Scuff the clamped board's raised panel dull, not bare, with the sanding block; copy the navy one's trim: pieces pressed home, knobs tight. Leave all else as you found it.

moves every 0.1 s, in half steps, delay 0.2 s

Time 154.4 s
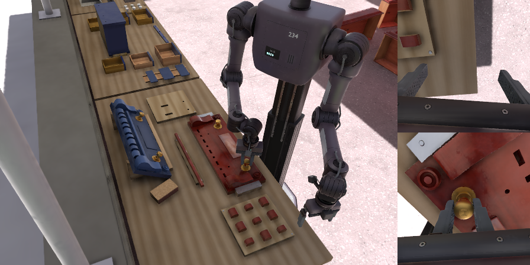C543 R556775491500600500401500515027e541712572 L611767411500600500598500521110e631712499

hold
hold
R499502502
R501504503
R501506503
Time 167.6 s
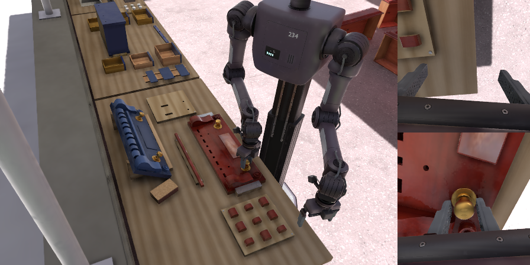C543 R556777491499600500557500582037e543712580 L611767411500600500598500521110e631712499

R499498502500388500500
R502498501498386499500
R501500503500386500500
R501500503500386500500
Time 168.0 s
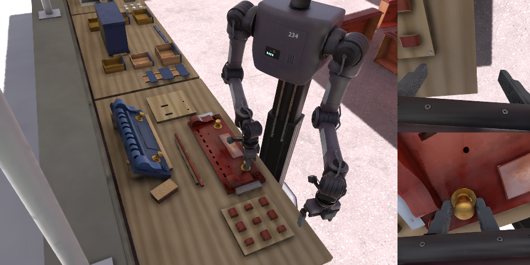C543 R556777491500600500472500596037e542712579 L611767411500600500598500521110e631712499

R501498503501386498500e498500484
R501498503501386498500
R501500503500386500500
R499500502500386500500
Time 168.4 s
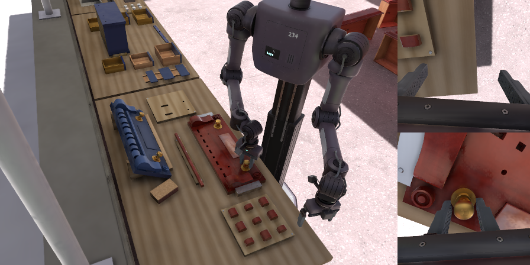C543 R556777491500600500408500539037e540712575 L611767411500600500598500521110e631712499

R499498502500386500500e487500469
R501498503501386498500
R501500503501388498500
R501500503500386500500
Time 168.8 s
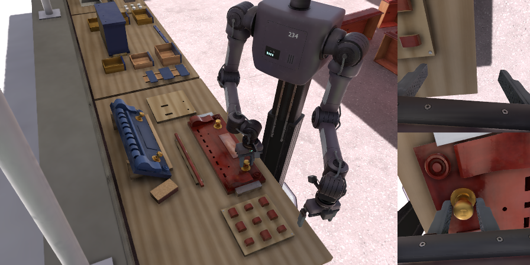C543 R556777491500600500412500453037e536711569 L611767411500600500598500521110e631712499

R498500503500394500500e450484464
R498498503501436498500
hold
hold
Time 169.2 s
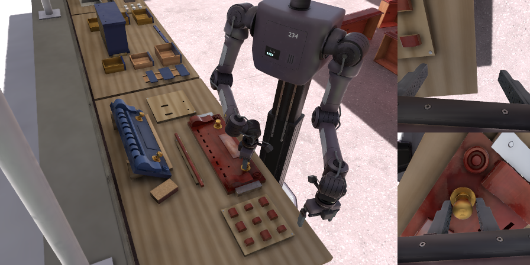C543 R556777491500600500465500406037e527709562 L611767411500600500598500521110e631712499

hold
R501500503500500500463
hold
hold
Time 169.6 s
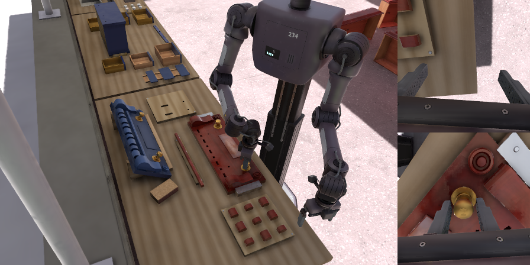C543 R556777491500600500466500406037e527709562 L611767411500600500598500521110e631712499

hold
hold
hold
R499498502500510500500
R500498500500550500500
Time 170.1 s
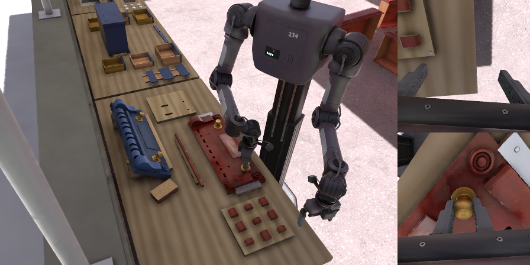C543 R556777491500600500466501406027e527709562 L611767411500600500598500521110e631712499

R500498500499592502500e542514531
R500498500499612502500
R500498500500618500500
R501498503500616500500
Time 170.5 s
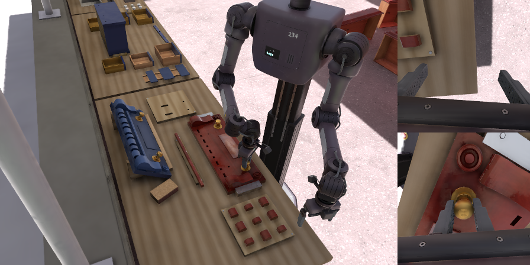C543 R556777491500600500426500433027e535711567 L611766411500600500598500521110e631712499

R501498503499616502500
R501498503499616502500
R501498503500616500500
R501498503500614500500
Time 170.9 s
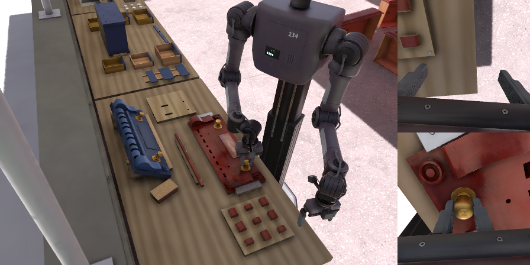C543 R556777491500600500401500516027e540712574 L611767411500600500598500521110e631712499

R501498503500614500500
R502498501500616500500
R502498501500616500500
R502498501500614500500
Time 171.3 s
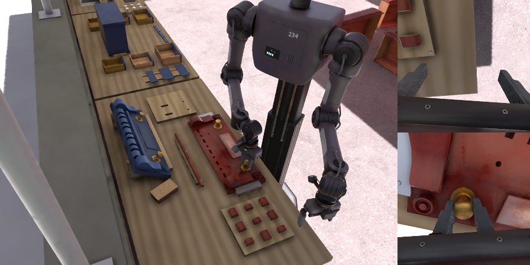C543 R556777491500600500451500587027e542712579 L611767411500600500598500521110e631712499

R501498503500614500500
R501498503500614500500
R502498501500614500500
R502498501500614500500
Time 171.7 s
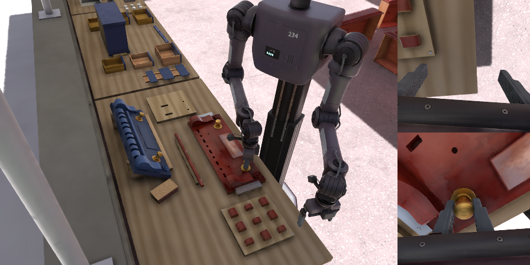C543 R556777491500600500537500593027e543711581 L611767411500600500598500521110e631712499

R502498501500614500500
R502498501500614500500
R502498501500614500500e518502483
R502498501500614500500
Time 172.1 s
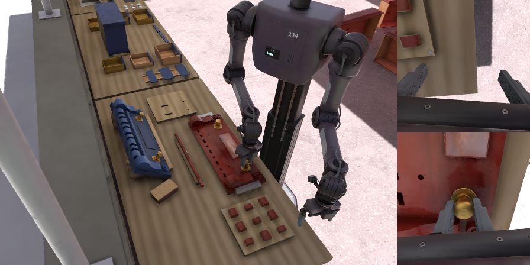C543 R556777491500600500595500530027e545712580 L611767411500600500598500521110e631712499

R502498501500616500500
R502500501500616500500
R502500501500614500500
R502500501500614500500
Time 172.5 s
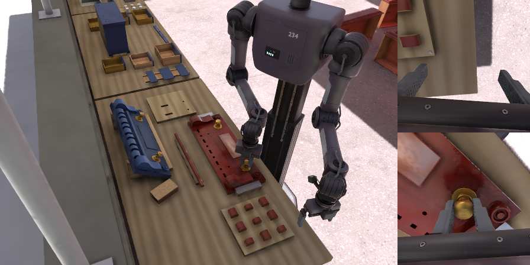C543 R556778491500600500583500444027e549712576 L611767411500600500598500521110e631712499

R502500501500606500500
R503500502500566500500
hold
hold
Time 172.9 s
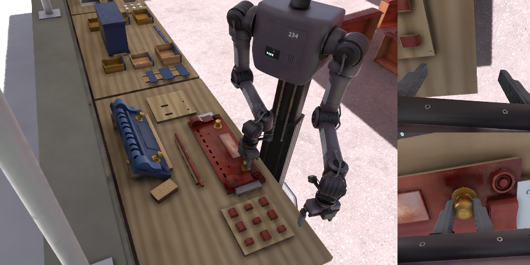C543 R556778491500600500517500401027e555711571 L611767411500600500598500521110e631712499

R502498504500498500510
hold
hold
hold
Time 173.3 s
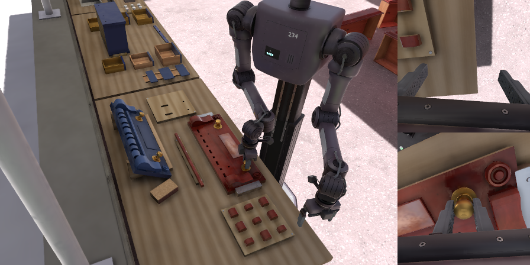C543 R556778491500600500512500401030e555711571 L611767411500600500598500521110e631712499

R499500502500490500500
R498500499500450500500
R497500501498408499500
R498498503498390499500
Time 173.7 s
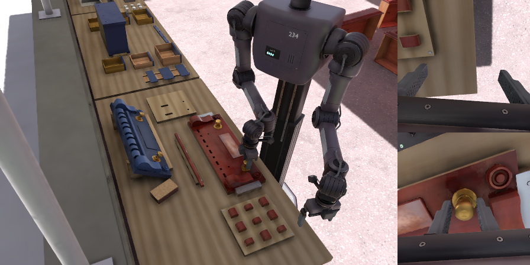C543 R557778491500600501529501404037e553711572 L611767411500600500598500521110e631712499

R499498504500388500500
R501498503500388500500
R502498501500388500500
R501500503500388500500
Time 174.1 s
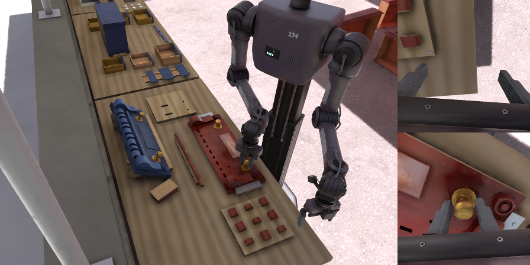C543 R557777491500600500592500460037e547712577 L611766411500600500598500521110e631712499

R499500502498388499500
R499498502499388497500
R501498503500388500500
R501500503500388500500
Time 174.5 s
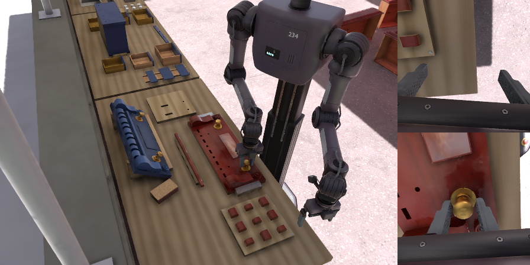C543 R556777491500600500590500544037e545711580 L611767411500600500598500521110e631712499

R499500502500388500500
R501498503498388499500
R501498503498388499500
R501498503500388500500
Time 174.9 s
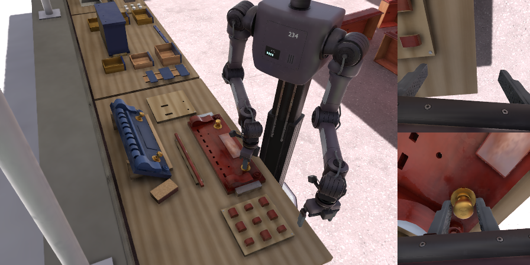C543 R556777491500600500524500597037e543711580 L611767411500600500598500521110e631712499

R499498502500388500500
R501498503501388498500e501502488
R501500503500388500500
R501500503500388500500
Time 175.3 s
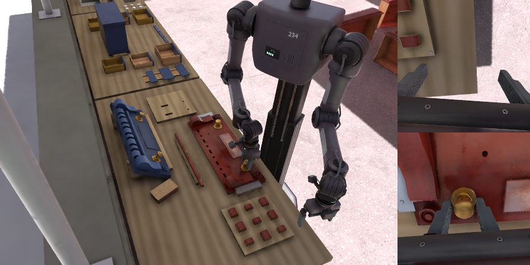C543 R556777491500600500441500581037e542712578 L611767411500600500598500521110e631712499

R499498502500388500500
R502498501500388500500
R501500503500388500500e487500472
R501500503501388498500
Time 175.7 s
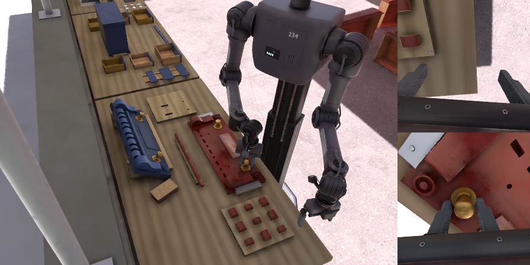C543 R557777491500600500400500507037e538712573 L611767411500600500598500521110e631712499

R501498503501396498500
R501498503500438500500
R498500503500480500500
R499500504
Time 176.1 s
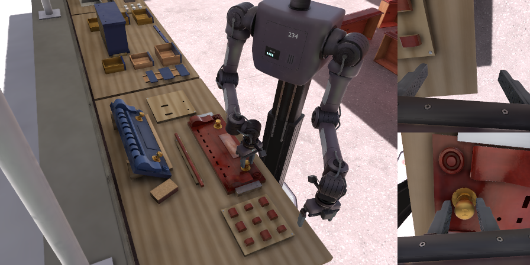C543 R557777491500600500420500440037e534711567 L611767411500600500598500521110e631712499

hold
R501500503500502500463
hold
R499498502500500500500
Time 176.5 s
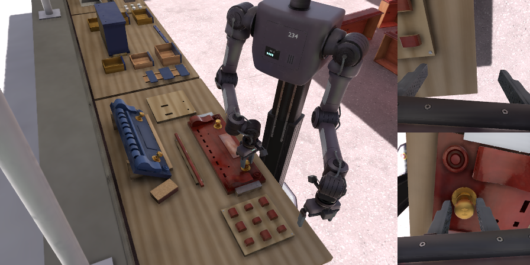C543 R557777491500600500421500439037e534711567 L611767411500600500598500521110e631712499

hold
hold
hold
R502500504500508500500
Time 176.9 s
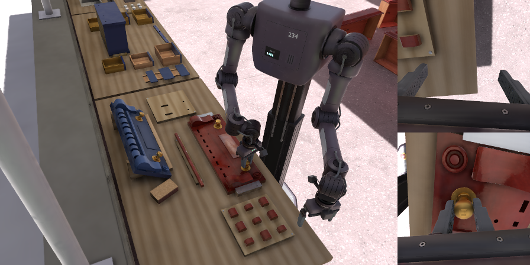C543 R556777491500600500421500439027e534711567 L611767411500600500598500521110e631712499

R502500504500548500500
R502500504500592500500
R502500504500612500500
R502500504500616500500
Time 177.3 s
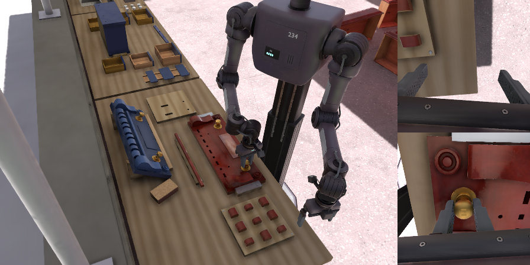C543 R556777491500600500404500471027e537712570 L611767411500600500598500521110e631712499

R502500504500614500500
R502500504500614500500
R502500504500616500500
R502500504500616500500
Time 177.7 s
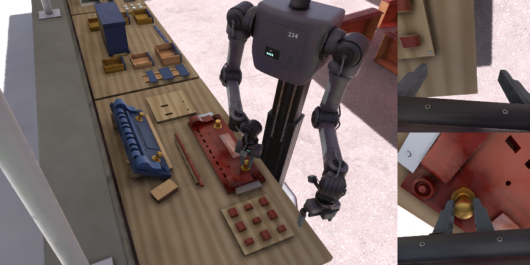C543 R556777491500600500416500555027e541712576 L611767411500600500598500521110e631712499

R502500504500616500500
R503500502500614500500
R503500502500614500500
R503500502500616500500
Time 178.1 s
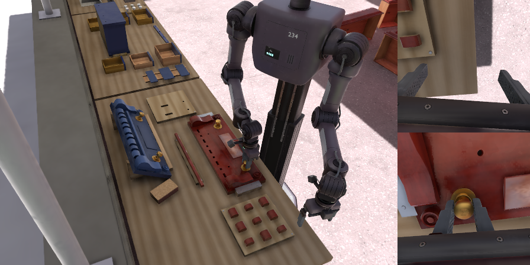C543 R556777491500600500489500599027e542712579 L611767411500600500598500521110e631712499

R503500502500616500500
R503500502500616500500
R503500502500616500500
R503500502500614500500
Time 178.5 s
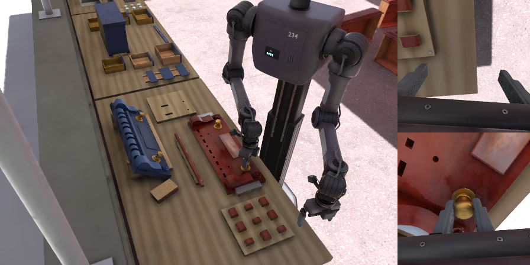C543 R556777492500600500570500572027e543712581 L611767411500600500598500521110e631712499

R503500502500614500500e517500485
R502500501500616500500
R502500501500616500500
R502500501500616500500
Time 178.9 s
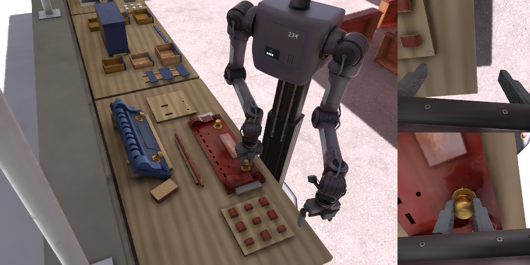C543 R556777492500600501600500492027e546712578 L611766411500600500598500521110e631712499

R502500501500614500500
R502500501500614500500
R502500501500616500500
R502500501500608500500
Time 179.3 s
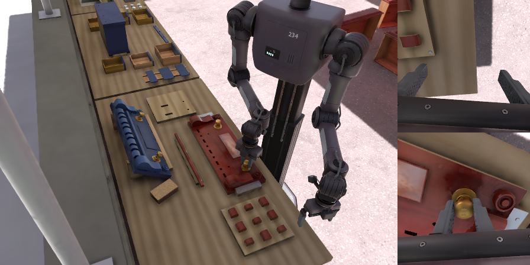C543 R556777491500600500558500418027e551712574 L611767411500600500598500521110e631712499

R501500503500568500500
hold
hold
R501500503500500500510
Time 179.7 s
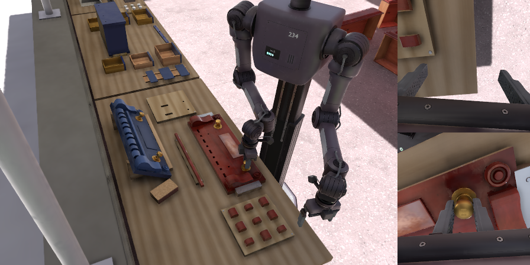C543 R557777491500600500510500401027e556711571 L611767411500600500598500521110e631712499

hold
hold
hold
hold
hold
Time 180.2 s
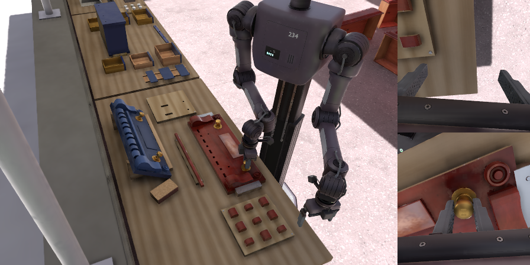C543 R557777491500600500510500401037e556711571 L611767411500600500598500521110e631712499

R499500502500492500500
R499500502500452500500
R499498502500408500500
R498498503497390501500
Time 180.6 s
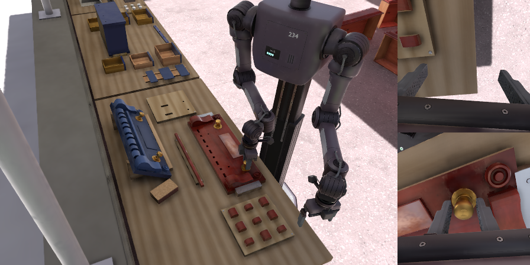C543 R557778491500600501526501403037e554711572 L611767411500600500598500521110e631712499

R499498504498386499500
R501498503500386500500
R500498500500386500500
R500500500500386500500
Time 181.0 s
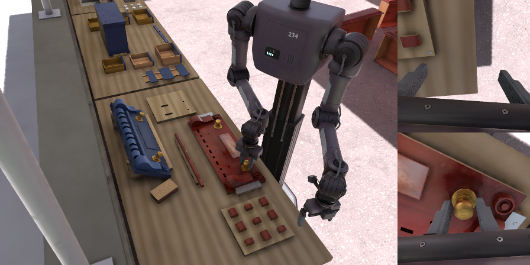C543 R557777492500600500591500458037e547712577 L611766411500600500598500521110e631712499

R501500503498386499500
R501498503499388497500
R499498504500388500500
R501500503500386500500
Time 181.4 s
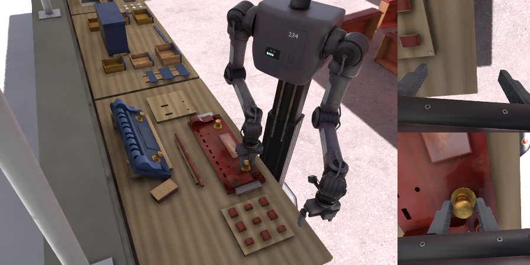C543 R557777491500600500590500544037e545712580 L611767411500600500598500521110e631712499

R499500502500386500500
R501498503498386499500
R501498503498386499500
R501500503500386500500
